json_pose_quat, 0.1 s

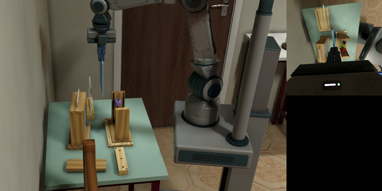R 492 -16 325, 1 0 -100, -97 -24 -1, 2. Camera 264 1414 993, 3 -86 -50, -100 -6 5
{"arm": {"position": [0.492, -0.016, 0.325], "rotation": [0.000, -0.787, 0.618, -0.004], "gripper": 0.002}}

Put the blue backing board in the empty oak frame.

{"arm": {"position": [0.455, 0.019, 0.323], "rotation": [0.000, -0.787, 0.617, -0.002], "gripper": 0.000}}
